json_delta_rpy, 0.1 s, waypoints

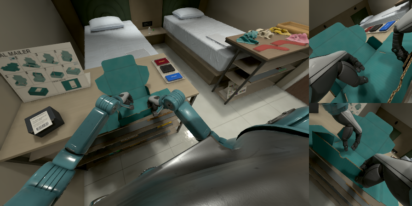R 435 -170 44, 2 18 -98, 100 5 2, 4, tips 16 41 123, 21 62 123, 4 57 125. L 531 -72 44, 2 -23 -97, -92 38 -10, 26, tips 15 -29 125, 22 -68 127, 5 -72 127. Base. Head -27 53. Camera 132 -34 562, 53 -27 -80, -45 -89 0

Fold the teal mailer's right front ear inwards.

{"right": {"position": {"x": -1.0, "y": -0.3, "z": -0.8}, "rotation": {"roll": 0.0, "pitch": -0.4, "yaw": 0.1}, "grip": 0.00, "thumb": {"thumb_x": 0.9, "thumb_y": 9.3, "thumb_z": -3.4}, "index": {"index_x": 0.0, "index_y": -0.7, "index_z": -0.2}, "middle": {"middle_x": 0.4, "middle_y": -6.4, "middle_z": -3.0}}, "left": {"position": {"x": -6.1, "y": 24.4, "z": 61.3}, "rotation": {"roll": -0.2, "pitch": 0.1, "yaw": -0.1}, "grip": 0.76, "thumb": {"thumb_x": -0.2, "thumb_y": 26.5, "thumb_z": -1.3}, "index": {"index_x": -1.0, "index_y": -23.3, "index_z": -1.8}, "middle": {"middle_x": -0.6, "middle_y": -18.1, "middle_z": -1.4}}, "base": {"forward": -0.2, "left": 0.0, "turn_left": 0.0}}
